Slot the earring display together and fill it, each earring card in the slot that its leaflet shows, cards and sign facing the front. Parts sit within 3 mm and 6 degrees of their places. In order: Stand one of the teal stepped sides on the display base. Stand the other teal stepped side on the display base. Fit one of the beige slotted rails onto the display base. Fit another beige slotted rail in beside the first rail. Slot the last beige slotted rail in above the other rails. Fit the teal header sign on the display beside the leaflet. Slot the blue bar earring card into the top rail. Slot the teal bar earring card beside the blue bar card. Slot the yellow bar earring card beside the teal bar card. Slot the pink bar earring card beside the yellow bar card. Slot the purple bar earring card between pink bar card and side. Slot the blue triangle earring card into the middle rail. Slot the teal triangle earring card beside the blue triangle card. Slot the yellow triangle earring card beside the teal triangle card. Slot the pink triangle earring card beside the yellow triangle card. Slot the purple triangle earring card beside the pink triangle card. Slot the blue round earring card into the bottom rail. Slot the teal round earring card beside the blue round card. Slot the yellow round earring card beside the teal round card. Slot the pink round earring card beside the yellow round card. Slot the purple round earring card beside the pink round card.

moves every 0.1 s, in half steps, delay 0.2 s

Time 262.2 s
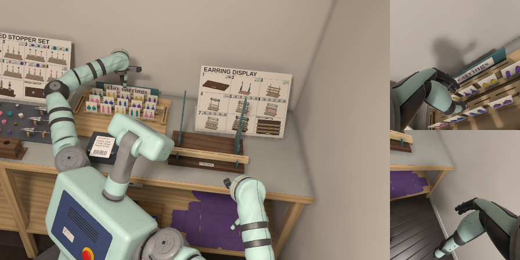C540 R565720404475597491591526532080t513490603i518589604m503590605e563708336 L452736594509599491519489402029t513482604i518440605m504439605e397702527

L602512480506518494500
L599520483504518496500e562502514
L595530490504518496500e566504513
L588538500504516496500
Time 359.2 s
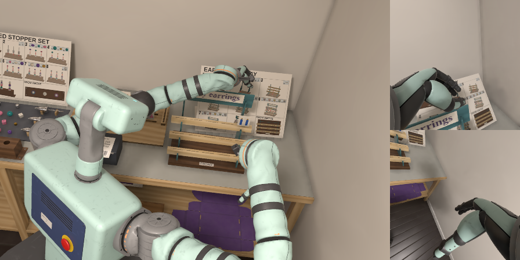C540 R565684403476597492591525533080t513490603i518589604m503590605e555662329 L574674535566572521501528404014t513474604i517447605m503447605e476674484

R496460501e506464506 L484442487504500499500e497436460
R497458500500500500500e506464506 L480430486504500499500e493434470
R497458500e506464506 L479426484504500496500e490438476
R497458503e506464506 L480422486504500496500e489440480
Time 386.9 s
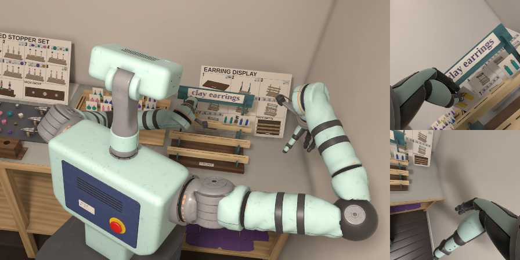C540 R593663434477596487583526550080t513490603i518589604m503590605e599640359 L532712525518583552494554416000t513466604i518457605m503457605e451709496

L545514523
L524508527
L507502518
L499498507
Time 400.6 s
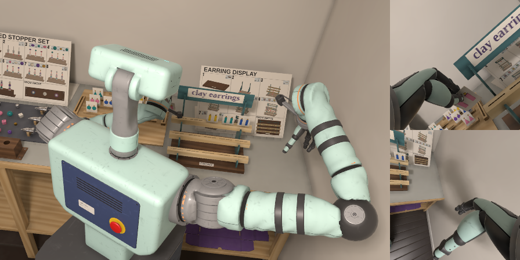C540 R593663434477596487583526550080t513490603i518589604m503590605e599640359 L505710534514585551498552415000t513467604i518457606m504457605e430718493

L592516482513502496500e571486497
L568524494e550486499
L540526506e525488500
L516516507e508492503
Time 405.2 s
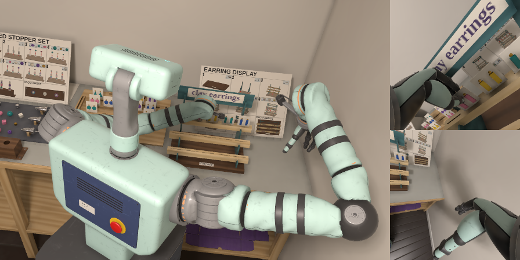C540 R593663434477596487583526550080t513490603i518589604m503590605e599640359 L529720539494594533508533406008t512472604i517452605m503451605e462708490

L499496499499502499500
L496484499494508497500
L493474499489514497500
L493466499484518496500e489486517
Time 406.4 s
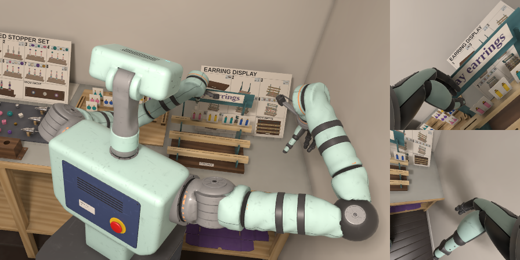C540 R593663434477596487583527550080t513490603i518589604m503590605e599640359 L525699539505598520495520402014t512474604i517447605m503447605e462703495

L431464572497500489500e445480538
L428488580497500489500e431484538
L428506583496500487500
L429520582499502487500
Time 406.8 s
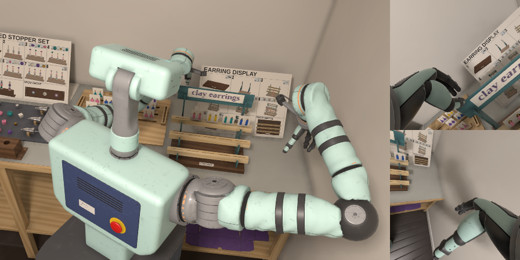C540 R593663434477596487583526550080t513490603i518589604m503590605e599640359 L512688553513598517496518402014t512474604i517447605m503447605e451698503

L433534580499502487500
L438546576499500487500
L442552575499500487500
L445560572496500487500
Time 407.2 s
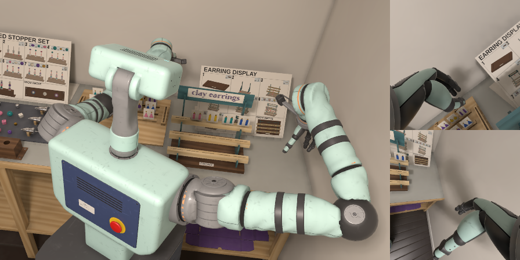C540 R593663434477596487583526550080t513490603i518589604m503590605e599640359 L496696573523596514497515401014t512474604i517447605m503447605e435699506

L446568568496500487500
L450574564499500487500
L453580558499500487500
L459586552499500487500
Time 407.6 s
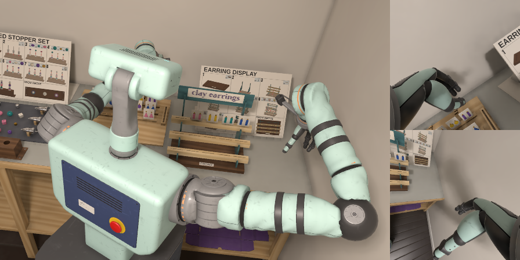C540 R593663434477596487583526550080t513490603i518589604m503590605e599640359 L486708587531594511498512401014t512474604i517447605m503447605e427700506

L465592547499500487500
L470596538499500490500
L476598527499500490500
L483582517
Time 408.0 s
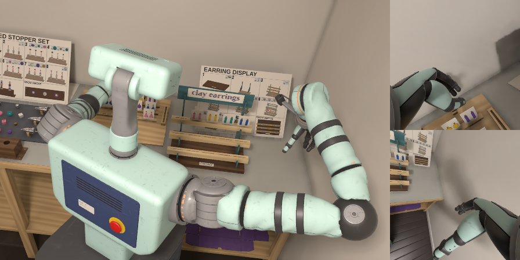C540 R593663434477596487583526550080t513490603i518589604m503590605e599640359 L477731599540591509498510401014t512474604i517447605m503447605e427700506

L491562508
L497532500
L499508496
hold
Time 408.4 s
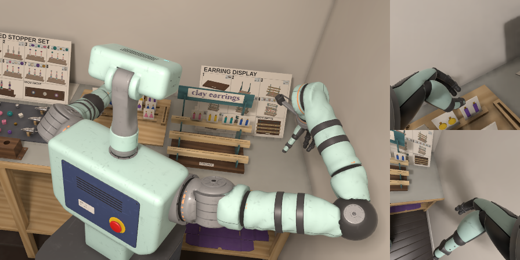C540 R593663434477596487583526550080t513490603i518589604m503590605e599640359 L475744603543590508499510401014t512474604i517447605m503447605e431699506

L500498497
hold
hold
hold
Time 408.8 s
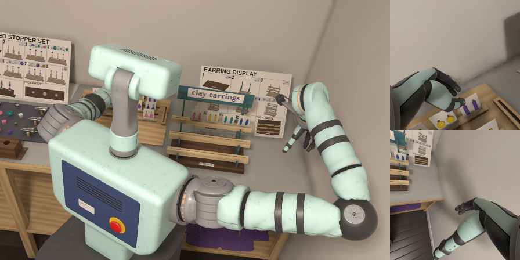C540 R593663434477596487583526550080t513490603i518589604m503590605e599640359 L475745602543590509499510401014t512474604i517447605m503447605e431699506

hold
L499496496
L500494494
hold
hold
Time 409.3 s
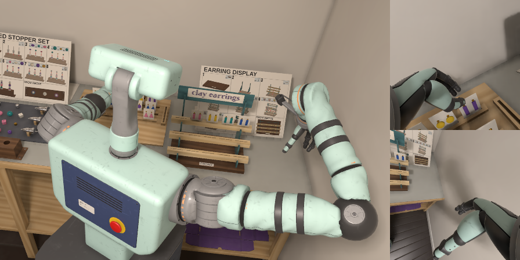C540 R593663434477596487583526550080t513490603i518589604m503590605e599640359 L475744602543590509499510401014t512474604i517447605m503447605e431700506

hold
L497512497
L496524499
L497526497
L500524494
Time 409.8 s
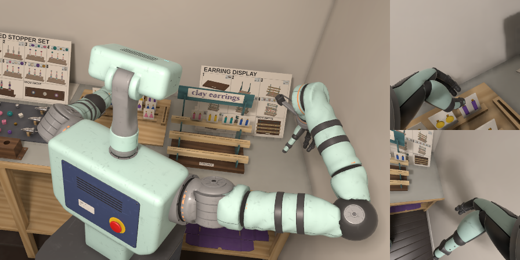C540 R593663434477596487583526550080t513490603i518589604m503590605e599640359 L475748602543590509499510401014t512474604i517447605m503447605e433699506

L499514493
hold
L497496497
hold
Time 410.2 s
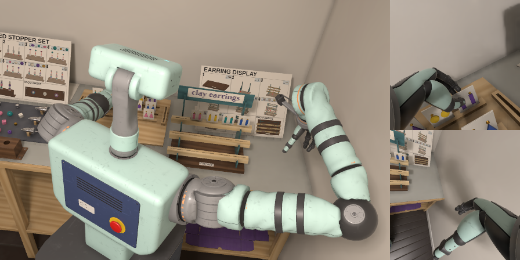C540 R593663434477596487583526550080t513490603i518589604m503590605e599640359 L475752602543590509499510401014t512474604i517447605m503447605e434699506

hold
Lt500497500i500502500m500503500
Lt500495500i500504500m500505500
Lm500505500
Lt500496500i500504500m500505500
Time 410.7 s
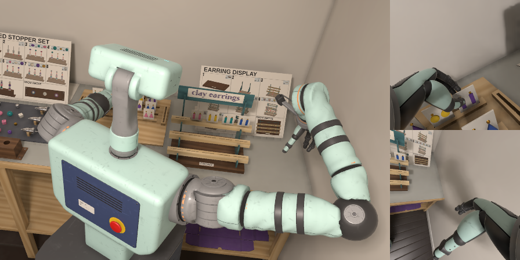C540 R593663434477596487583526550080t513490603i518589604m503590605e599640359 L475751602543590509499510401009t512472604i517449605m503450605e435698506

Lt500496500i500504500m500505500
Lt500496500i500504500m500505500
L499494496t500496500i500505500
L499486496t500499500i500503500m500501499
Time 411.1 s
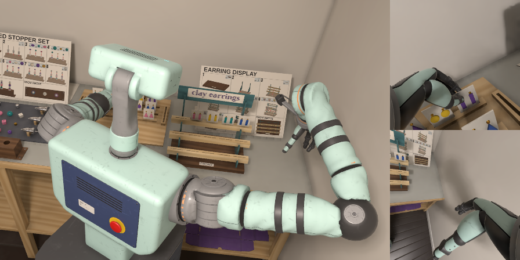C540 R593663434477596487583526550080t513490603i518589604m503590605e599640359 L475751602543590509499510401000t512467604i517454605m503456606e435698506

L499476496t501495498i500502499m501502498
L497462497t501491497i500504498m501503498
L497454497t501489495i500505497m500504498
L499458496499500499500t501490496
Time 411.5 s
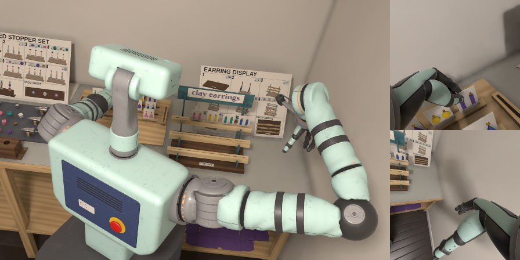C540 R593663434477596487583526550080t513490603i518589604m503590605e599640359 L475748602543590509499510401000t513467605i518455605m504456605e432700506

L499466496t501490496i499506497m500505498
L499478499i499506498
L499490499
hold
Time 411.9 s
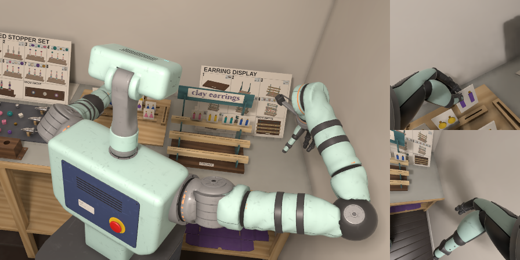C540 R593663434477596487583526550080t513490603i518589604m503590605e599640359 L475741602543590508499510400000t513466604i518456605m503457605e429700506

hold
L500476483
L503452466503502500500
L509438446508502503500e448534479
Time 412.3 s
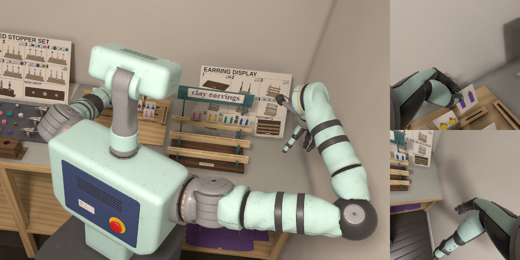C540 R593663434477596487583527550080t513490603i518589604m503590605e599640359 L475738601543590508499510400000t513466604i517455605m503457605e428701505

L516430428514502503500
L520434415517504503500
L523440412517504506500
L527446408516504504500
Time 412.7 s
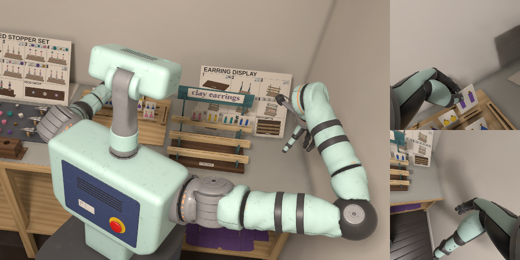C540 R593663434477596487583527550080t513490603i518589604m503590605e599640359 L478726589541590516498518402000t513466604i517455605m503457605e416710499

L531452407517504503500
L533458405516504504500
L536462402516504504500
L537466401517504506500
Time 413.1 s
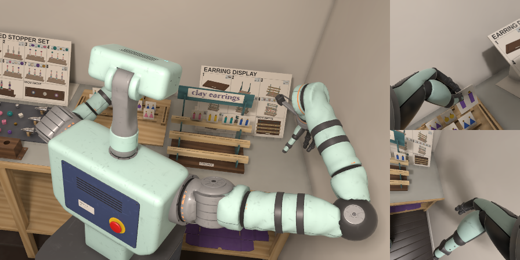C540 R593663434477596487583527550080t513490603i518589604m503590605e599640359 L484715570538588527495531405000t513466604i517455605m503457605e414717493

L537472401517504506500
L541476403517504503500
L544484403517504503500e534528472
L550492405516504504500e537524472
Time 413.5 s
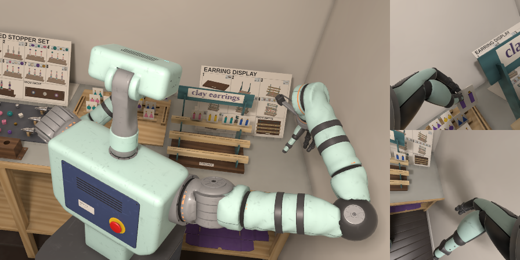C540 R593663434477596487583527550080t513490603i518589604m503590605e599640359 L494708546536585539491545411000t513466604i517455605m503457605e419724486

L554502412516504504500e541522473
L552518439513502504500e530514482
L547534473510502501500
L533534504506502500500
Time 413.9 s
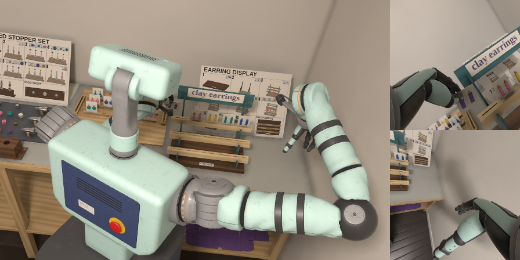C540 R593663434477596487583527550080t513490603i518589604m503590605e599640359 L504708530534581547488554417000t513466604i517455605m503457605e426729481

L514528523
L503514517
Lt500490497m500503499
hold
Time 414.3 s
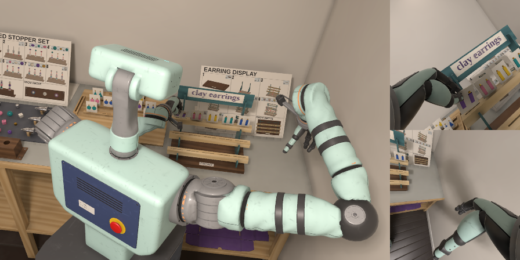C540 R593663434477596487583527550080t513490603i518589604m503590605e599640359 L510715531534580550487557419000t513466604i517455605m503457605e426728481

hold
hold
hold
L497498503
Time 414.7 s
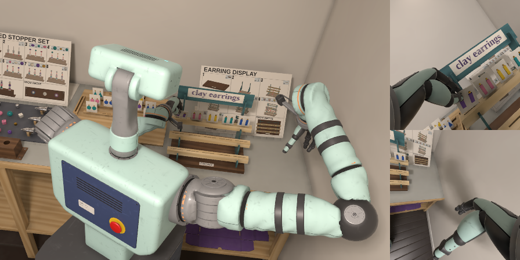C540 R593663434477596487583526550080t513490603i518589604m503590605e599640359 L510715531534580550487556419000t513466604i517455605m503457606e426728481

hold
hold
L496498499
hold
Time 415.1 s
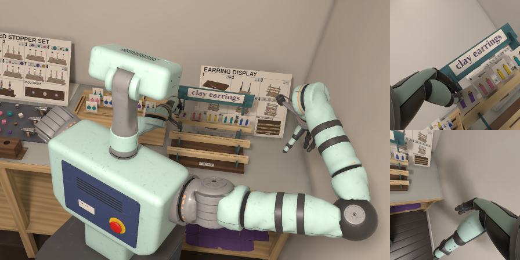C540 R593663434477596487583527550080t513490603i518589604m503590605e599640359 L510715532534580550487556419000t513466604i517455605m503457606e426728482

hold
L499500501504500501500
L499504501507498501500
L497504500506498500500
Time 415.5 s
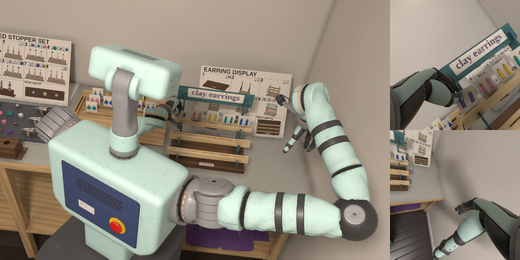C540 R593663434477596487583526550080t513490603i518589604m503590605e599640359 L510716532534579551486557419000t513466604i517455605m503457606e426728482

L497502500504498499500
L499502501
L497502503
L497502503
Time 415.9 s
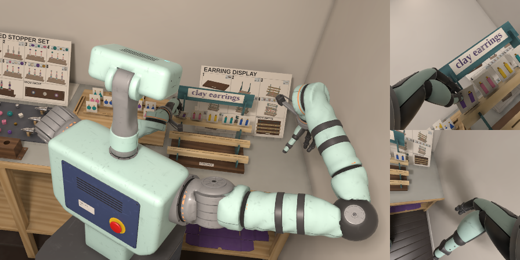C540 R593663434477596487583526550080t513490603i518589604m503590605e599640359 L510717533533577554488560421000t513466604i517455605m503457606e425728481

L499502504497500500500
L500496511484500501500
L500490520470500501500
L500490523466500503500e537488514
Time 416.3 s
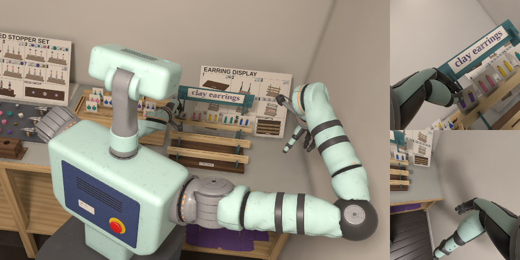C540 R593663434477596487583526550080t513490603i518589604m503590605e599640359 L510718534533580550488556418000t513466604i517455605m503457606e426728482

L501492521467500501500e537488514
L501496518479496499500t499491496m501505497e527492507
L500498514492492494500
L494500508497494486500
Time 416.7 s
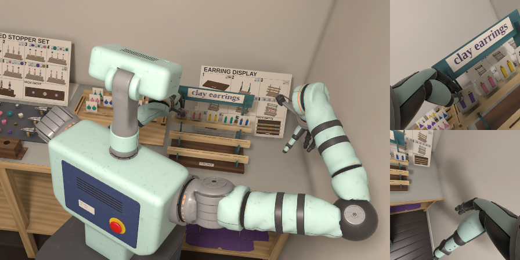C540 R593663434477596487583527550080t513490603i518589604m503590605e599640359 L511717539532590531489536407000t512466604i517455605m503457605e434726484

L489504503500496480500
L484506501500488480500t500490497m500504499
L484506499499480482500
L490508499490474487500
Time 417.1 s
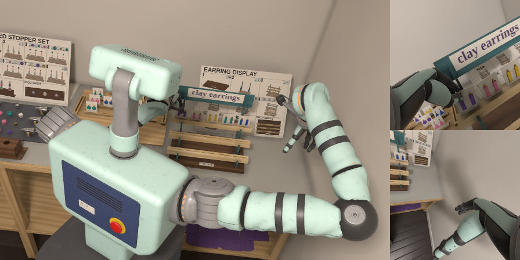C540 R593663434477596487583526550080t513490603i518589604m503590605e599640359 L510718540541585532499535407000t512466604i517456605m503457605e431728481

L497506500482472496500e544502487
L499502499486482500500m501506497
hold
L497500500
